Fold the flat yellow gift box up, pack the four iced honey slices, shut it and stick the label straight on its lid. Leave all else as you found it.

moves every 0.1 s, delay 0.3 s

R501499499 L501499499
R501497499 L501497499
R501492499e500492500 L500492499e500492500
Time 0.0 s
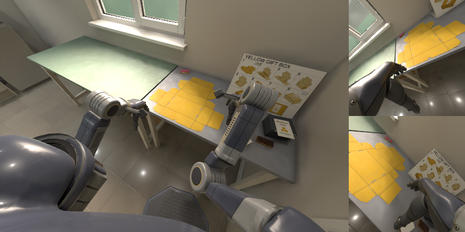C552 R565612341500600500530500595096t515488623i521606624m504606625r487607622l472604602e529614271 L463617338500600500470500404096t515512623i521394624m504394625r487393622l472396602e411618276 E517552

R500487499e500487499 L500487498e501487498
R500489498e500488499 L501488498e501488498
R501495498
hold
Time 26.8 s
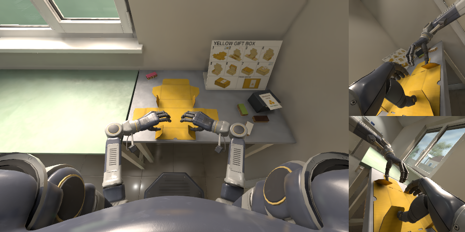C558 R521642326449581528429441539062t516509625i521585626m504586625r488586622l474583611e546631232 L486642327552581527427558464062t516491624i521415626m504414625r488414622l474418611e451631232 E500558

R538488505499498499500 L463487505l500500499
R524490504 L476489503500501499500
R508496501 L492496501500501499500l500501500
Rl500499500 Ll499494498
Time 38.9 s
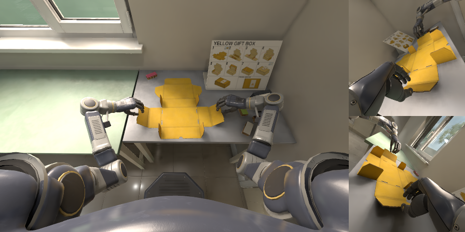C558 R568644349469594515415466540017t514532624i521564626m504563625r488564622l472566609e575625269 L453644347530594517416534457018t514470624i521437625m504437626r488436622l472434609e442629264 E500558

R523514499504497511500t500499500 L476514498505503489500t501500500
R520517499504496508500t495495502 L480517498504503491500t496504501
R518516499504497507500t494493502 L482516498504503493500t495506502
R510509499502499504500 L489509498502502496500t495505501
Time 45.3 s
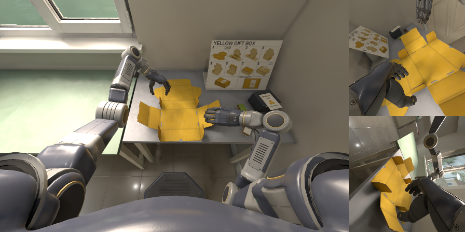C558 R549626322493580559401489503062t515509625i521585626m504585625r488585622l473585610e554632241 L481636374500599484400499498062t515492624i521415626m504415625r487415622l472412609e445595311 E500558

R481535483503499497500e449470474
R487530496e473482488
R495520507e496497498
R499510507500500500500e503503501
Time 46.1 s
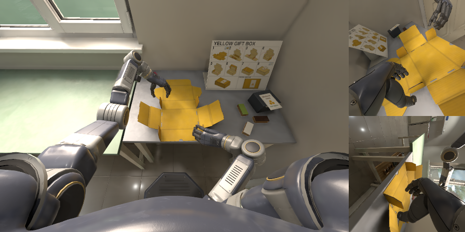C558 R539642313499567574400500498062t515509625i521585626m504585625r488585622l473585610e515619226 L482640374500599484400500498062t515492624i521415626m504415625r487415622l472412609e446596310 E500558

R500507506t500510500i500489500m500488500r500488500l499494499 L500510495t500487500i500512500m500512500r500512500l500512500
R500508507m500488500r500488500 L500512494m500512500r500512500l500511500
R500508506t500510500i500488500m500488500r500488500l500495498 L500512494t500489500i500512500m500512500r500512500l500511500
R500508506501499500500t500510500i500486500m500488500r500487500l500493499 L500511494t500491500i500513500m500512500r500513500l500511500
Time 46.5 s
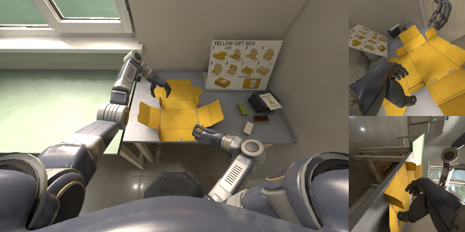C558 R539642314499567574400500498061t515509625i521584626m504585625r488585622l473585610e515619226 L481640374500599484400500498060t515491624i521416626m504416625r488415622l472413609e446596310 E500558

R500507507t500511500i500491500m500489500r500494500l500489500 L500511494t500491500i500511500m500511500r500506500l500511500
R500508507t500511499i500493499m500494499r500494499l500488500 L500512495t500492500m500505500r500506499l500505500
R500507506t500506499m500497499l500495500 L500511495t500497500m500503500l500503500
R500504503t500502499i500497499r500497500l500496500 L500506496t500497500r500503500
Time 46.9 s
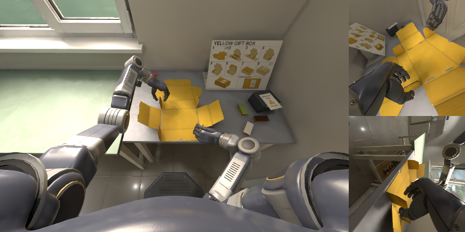C558 R539646317499567574400500498032t515521625i521568626m504568626r487568622l473577609e518621227 L481646371500599484400500498029t515476624i521432626m504432625r487432622l472429610e446600307 E500558

R500501500t500505498i500495499m500498500 Lt500497499i500503499
Rt500501500i500499500m500501500 L500499499t499498500i500501500
Rt500506499i500498500m500499500
Rt499499501i500502500m500500501 Li500499500
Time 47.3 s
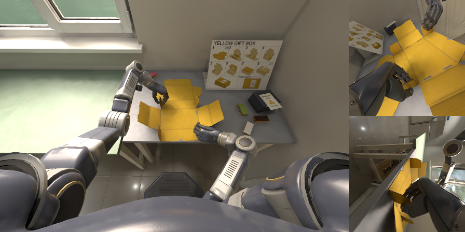C558 R539649320498567574400500498016t515531624i521561625m504562625r487562621l472566609e520622227 L481650370500599484400500498016t516470624i521438626m504438625r487438621l472435609e446602306 E500558

Rt500502500i500498500m500498500r500494500l500494500 Lt500497500i500504500m500504500r500505500l500505500
Rt501512496i500493498m500496498r500493500l500493500 Lt500495500i500505500m500505500l500506500
Rt503524491i499487496m500492497 Lt500495500i500505500m500505500r500506500l500506500
Rt503526488i499486494m500492497r500497500l500497500 Lt500496500i500506500m500505500r500506500l500506500
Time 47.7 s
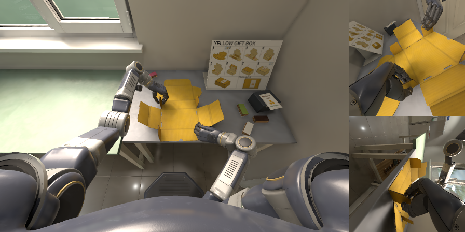C558 R539649320498567574400500498011t515535623i521559625m504561625r488562622l472564609e520622227 L481650370500599484400500498014t515468624i521439625m504439625r487438622l472436609e446602306 E500558

Rt502520490i499486494r501495498 Lt500495500i500505500m500505500r500506500l500506500
Rt502520490i499485494m501494498r501494497l500498500 Lt500495500i500505500m500505500
Ri499484494r501494497l501498500 Lt501493497i500504498m500501499r500502499l501504500
Rt503521490m500494498r500495498l501498500 Lt502481491i499509495m500503497r501504498
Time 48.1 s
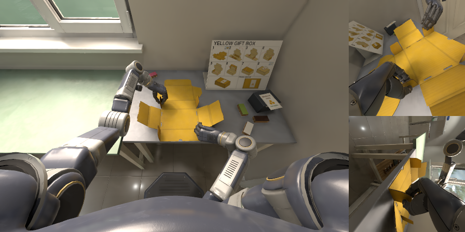C558 R539649320498567574400500498000t516543621i521555624m504556624r487556622l472557609e520622227 L481650370500599484400500498003t515463624i521445626m504445625r487445622l472443610e446602306 E500558

Rt503523489i499484493m500493497r500496498l500498500 Lt504470485i498514493m500506496r501505498
Lt504469485i498516493m501507496r501505498
R500499500499500500500 L500499498501500499500
R500498502495500500500i502483493m500494498r501498500 L500498497505500500500t505471486i500517492m501508496r501506497l500501499
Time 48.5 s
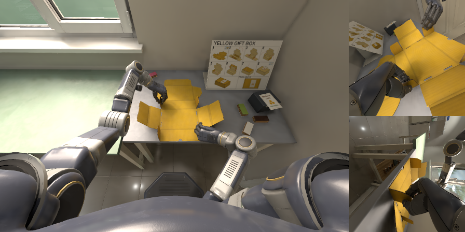C558 R539649320498567574400500497000t516542622i520554625m504555624r488554621l473555609e520622227 L481650370500599484400500498000t515461624i521448625m504447625r487447622l472449610e446602306 E500558

R500496505489500500500 L500498494510499500500t504472486
R500495508485500500500 L501497491514499500500
R500495509483500500500 L501497490517500501500
R499495509482500500500 L501497489518501501500
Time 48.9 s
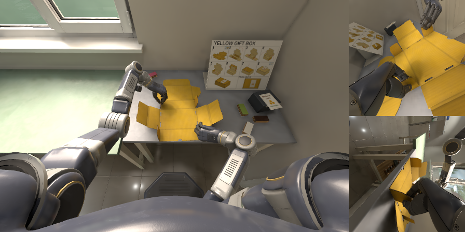C558 R539649320498570572400500497000t515542622i516554624m504554624r488553621l472553609e522623228 L481650370500599488400500498000t516459624i523448626m505447625r487447622l473450609e445604304 E500558

R499496509482500500500 L501497488518501500500
R499497510482501499500t504526487 L501498488518500500500
R499498510481501500500e569495536 L502499488518500501500
R499499511481501500500 L502500488518501501500
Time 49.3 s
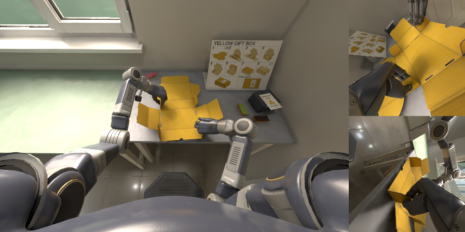C558 R539647324498585552400500497000t514541623i517553624m504554624r488554622l472553609e543631236 L481649367500599512400500498000t517460624i525448625m505448625r488448622l472450609e444616291 E500558

R500499511481501500500 L502500488519501500500t501471485m500506497
R499500512481501500500 L502501488519501500500
R499502512481501500500 L502502488518501500500
R500503512481501500500 L502503489519501501500
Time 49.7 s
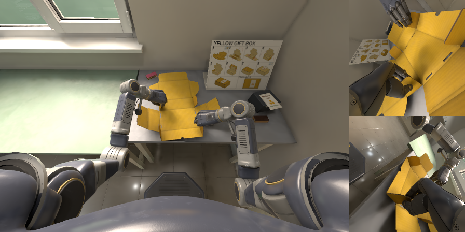C558 R538647328500597526400501497000t514540623i517552624m504554624r488555622l472553609e572629251 L481648364499592538400500497000t517460624i525448625m505448625r488448622l472450609e443625276 E500558

R500505511481501499500 L502504489519500501500t500470485i494517491
R499506510483501499500 L502505489519500500500
R499506508485501500500 L502506490517501500500
R500505504491501500500 L501504493511501501500
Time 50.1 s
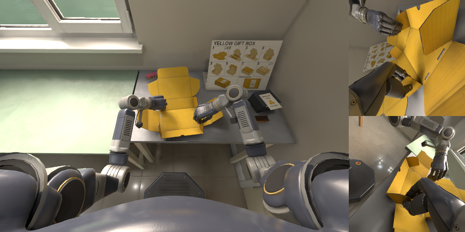C558 R538647332500600497400500497000t514540623i517552624m504554624r488555622l472553609e583621269 L481648360499578562400500498000t517461624i525449625m504448625r488448622l472450609e445631259 E500558

hold
hold
Lt502471486i497517492r501507497
R499504499500500500500t505525488m501496498r499497499
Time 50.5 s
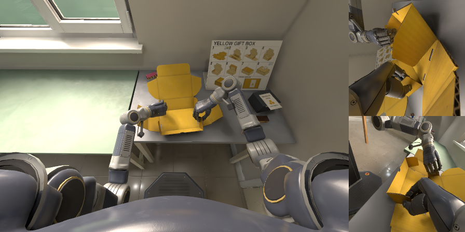C558 R538647335501597476400500497000t514540623i517552624m504554624r488555622l472553609e584616280 L481649357498562579400500497000t516460624i522448625m504448625r487447622l472450609e447632245 E500558

R497508503500496499500 L501503497500500500500t501473486i497516492
R496511507500492498500t505524489i503486494 L501503496
R495513509500490499500 L501504494500499500500t501474487
R495515508500490501500t503522489i502488494 L501506493500498500500t501474488i498515493m500506497
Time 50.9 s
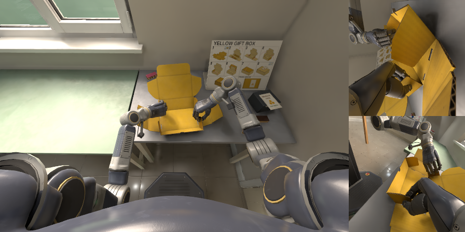C558 R538648336501597476400500496000t514540623i517552624m504554624r487555622l472553609e584616281 L481649357498561579400500497000t516460624i523448625m504448625r487447622l472450609e447632245 E500558

R497514505500492502500i499491495 L503508490500498500500
R500513503500495502500t501521490i498491496m500493497 L504510487499498500500i496515493
R500510502500496501500m500492496r500499500 L504513485498498500500i493516492m501504497
R499507501501497500500t501519491i498488495m500491495 L505515485498498500500
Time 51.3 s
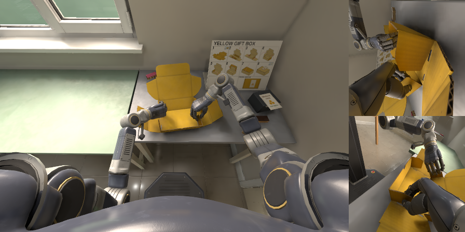C558 R536651340505597476402501482000t517542622i523553624m504556625r487554622l472553609e582611288 L481649355496560580400500494000t515461624i526449625m504448625r487448622l472450609e448632242 E500558

R499504500501497500500t501518492r501496499 L504517487498498500500t504473488i496516493
R499504500 L504517489t508474489i501513495l502501500
R498504500501498501500 L503518492495500500500t511474488i503512495m500504498l505502499
L503519495493500499500
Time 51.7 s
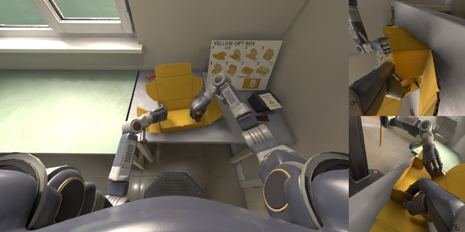C558 R536653341505597476403500477000t516543622i521554625m504557625r487552621l472553609e580609292 L481651351492560580401500490000t509461623i518448625m504448624r487449622l470449609e448631236 E500558

R499503500 L502519497493500499500t512474489i500515493r501504498l502503499
L501518498493500499500t509475489m500506498r501503499l500501500
hold
hold
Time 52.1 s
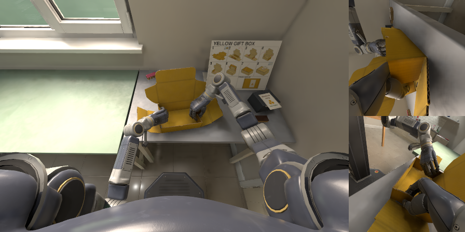C558 R536653342505597476403499475000t516542622i521554624m503556625r487551621l472553609e580609293 L482654349491562578401500489000t509460623i520446626m504447624r487450621l473449609e448631234 E500558

hold
L500512497497500500500
L500511494497498500500
L501511492498498500500
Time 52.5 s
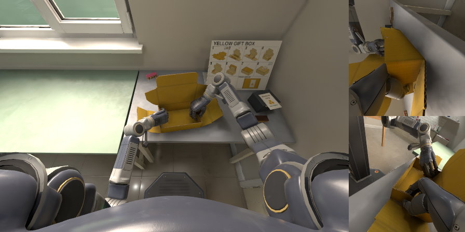C558 R536653342505597476403499475000t516542622i521554624m503556625r487551621l472553609e580609293 L482656349491564576401501488000t509459622i517445626m504447625r488450621l473449609e448631235 E500558

L502510490498499500500
R499503500501500500500 L502510491
R499503499m501490495 L502510494498500500500
hold
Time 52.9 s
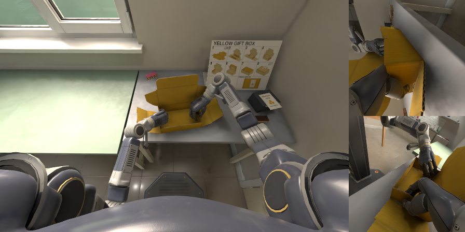C558 R536653342505597476403499475000t516542622i521554624m503556625r487551621l472553609e580609292 L482656347489565575401501485000t509459622i517446626m504447625r488449621l473449609e448631232 E500558

hold
Rt501514494i500491497m501493496r500499500
Rt500505498i500497499m500497499r500499500
Rt500499500i500501500m500501500r500501500l500501500
Rt500498500i499502500m500502500r500503500l500503500
Rt500497500i499503500m500503500r500505500l500504500
Rt500496500i500504500m500504500r500505500l500505500
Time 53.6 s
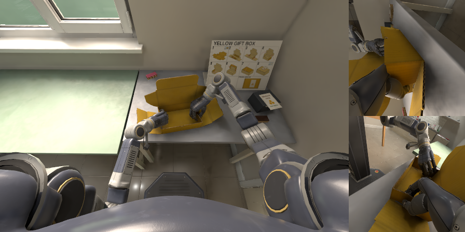C558 R536653342506597476403500475000t516542622i522554625m504556625r487550621l472553609e580609293 L482656346488565575401501483000t508459622i517446626m504447625r488449622l473449609e449631231 E500558

R500500499t499487501i500511500m500511500r500516500l500515500
Rt499488502i500511501l500513500
Rt500491502r500511500l500510500
Rt500496501
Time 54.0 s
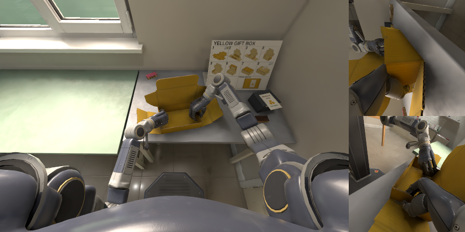C558 R536654342506597477403500475006t516538622i521558625m504560625r487555621l472558609e580609292 L482656346488565575401501483000t508459622i517446626m504447625r488449622l473449609e449630231 E500558

Rt500498500i500501500
Ri500501500
Rt500499500
hold
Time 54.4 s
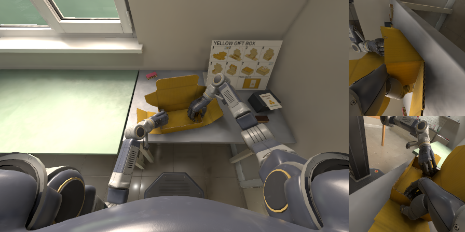C558 R536653342506597477403499475028t515526624i521568625m504569625r487569621l472571610e580609292 L482656346488565575401501483000t508459622i517446626m504447625r488449622l473449609e449630231 E500558

R500497499
R499486502
R499473506
R503463509502502503500e507488509
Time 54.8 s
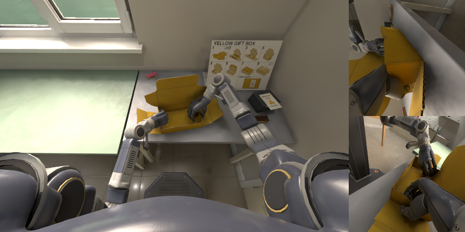C558 R536653342506597477403499475030t515525624i521569625m504569625r487570621l472571610e580609292 L482656346488565575401501483000t508459622i517446626m504447625r488449622l473449609e449630231 E500558

R509461510503505506500e512490503
R517472507505508509500
R524487504506510512500
R527495503507511513500
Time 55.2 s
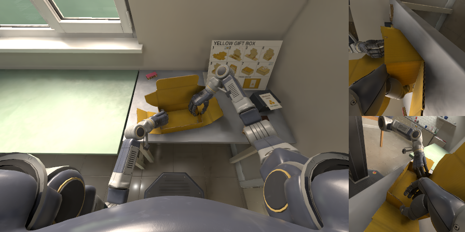C558 R537641345502598479403497477030t515525624i521569625m504569625r487570621l472571610e581606294 L482656345488565575401501483000t508459622i517446626m504447625r488449622l473449609e449630230 E500558

R527496503508511513500
R526497502508511513500
R526497502507511513500
R526497502507511513500
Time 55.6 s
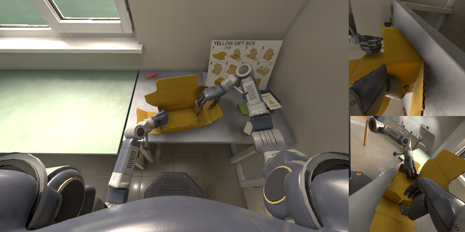C558 R546635347482598490402481491030t515525624i521569625m504569625r487570621l472572610e587609288 L482656346488565575401501483000t508459622i517446626m504447625r488449622l473449609e449630231 E500558

R526497502508511513500
R526497502508511513500
R526497502507510513500
R525498502507510513500
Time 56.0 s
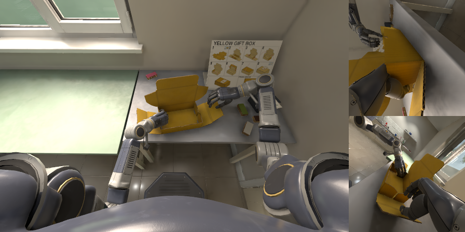C558 R557633349462592506408462504030t515525624i521569625m504569625r487570621l472572610e589614278 L482656346488565575401501483000t508459622i517446626m504447625r488449622l473449609e449630231 E500558

R525498502507511512500
R525499502507511512500
R523503502507511512500e500503491
R514518502506509510500e497504492
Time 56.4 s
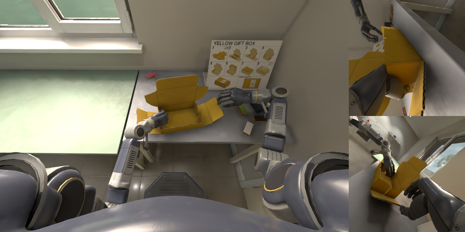C558 R568632351447581524419443512030t515525624i521569625m504569625r487570621l472572610e589618272 L482656346488565575401501483000t508459622i517446626m504447625r488449622l473449609e449630231 E500558

R504533502504506507500e494505497
R497533502502503503500e495503501
R495525501
R496513500
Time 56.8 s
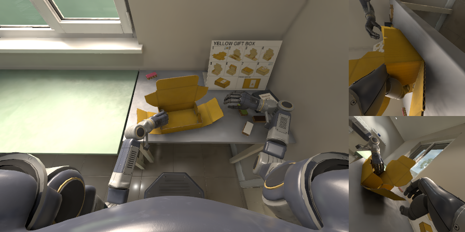C558 R576637353439569540432429517030t515525624i521569625m504569625r487570621l472572610e587620268 L482656346488565575401501483000t509459622i517446626m504447625r488449622l473449609e448630231 E500558

R498504499
R499500499500500500500
hold
R498499499500499500500t500495500i500504500m500504500r500505500l501505500
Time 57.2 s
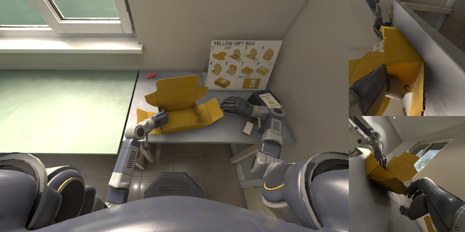C558 R575646353439567541433428518030t515525624i521569625m504569625r487570621l472572610e586620268 L482656346488565575401501483000t509459622i517446626m504447625r488449622l473449609e449630231 E500558

R489502498502493502500t500490500i500510500m500510500r500510500l501510500
R480503498503486504500
R475493500503483503500
R474481502502483501500
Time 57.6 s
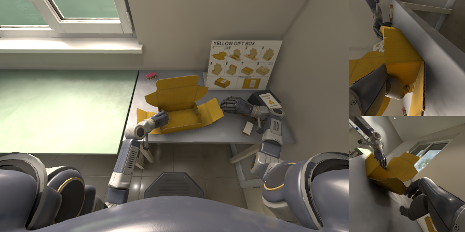C558 R574646353437567541433427516035t515522624i521571625m504572625r487573621l472575610e586620268 L482656346488565575401501483000t509459622i517446626m504447625r488449622l473449609e448630231 E500558

R473477502501484499500
R472477502501485499500m500501500
R469482501501486500500
R466489500501487499500
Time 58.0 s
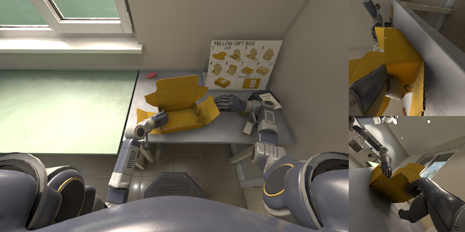C558 R563642353427563526434425496049t515515624i521579625m504579625r487579621l473581610e587616277 L482656345488565575401501483000t509459622i517446626m504447625r488449622l473449609e448630231 E500558

R465492499500489499500
R465493498500489499500i500501500
R468497498501490498500e493496511
R473505497501492497500i500502500
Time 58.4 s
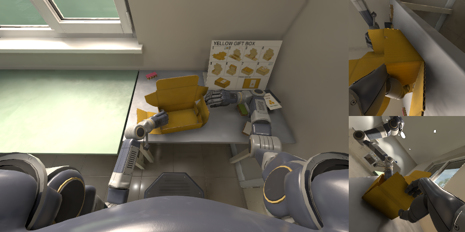C558 R549635353424564511435426482050t515515624i521578625m504579625r487579621l473581610e584613284 L482656345488565575401501483000t509459622i517446626m504447625r488449622l473449609e448630231 E500558

R480516492500496498500
R487523489500499499500
R493516491i501501500
R498506496i501499500
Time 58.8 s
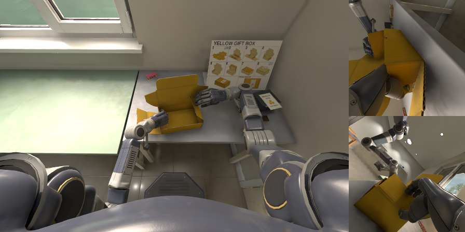C558 R537636352425566501436428472050t515515624i521579625m504580625r487579621l473581610e580611289 L482656345488565575401501483000t509459622i517446626m504447625r488449622l473449609e449630230 E500558

hold
R499501499i501497500
hold
R499501499i501495500m500496500r500496500l500498500
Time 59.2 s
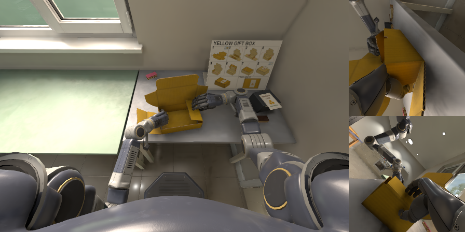C558 R534641349425566501436428473052t514514624i521582625m504580625r487579621l473581610e579614287 L482656345488565575401501483000t509459622i517446626m504447625r488449622l473449609e449630231 E500558

R498504499501500497500i500495500m500495500r500495500l500497500
R497507500501501493500m500495500
R496508500502503488500i500499500m500498500r500496500l500497500
R496507500503504485500t501508500i500497500r500498500l500497500
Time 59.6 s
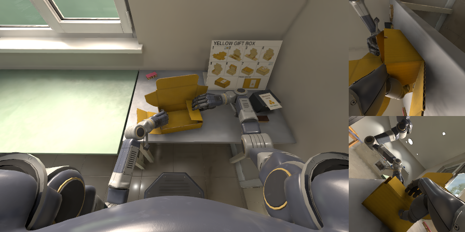C558 R534641349426567501436429472050t514514624i521581625m504578625r487577621l473580610e579614287 L482656345488565575401501483000t509459622i517446626m504447625r488449622l473449609e449630231 E500558

R496506500503504483500
R496506500503504482500t500508500i500496500m500498500r500499500l500497500
R496506500504504482500i500495499m500496499r500498500l500497500
R497506500504504482500t501505499i500495499r500497500l500497500e504503492
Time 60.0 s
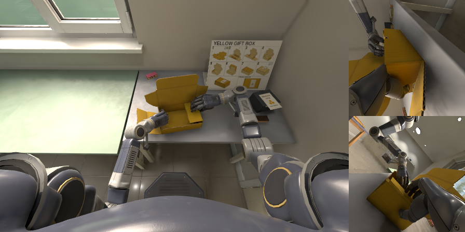C558 R534645350440579506422443473045t515517624i521579625m504576625r487573621l473576610e579616283 L482656346488565575401501483000t509459622i517446626m504447625r488449622l473449609e449630231 E500558

R497506500504504482500i499495500m500497500r500497500l500497500
R498506500503504483500t501504499m500498500
R499506501503504484500i500497500m500498500r500498500l500498500
R500505501504504485500t500503500i500497500m500498500r500498500l500498500
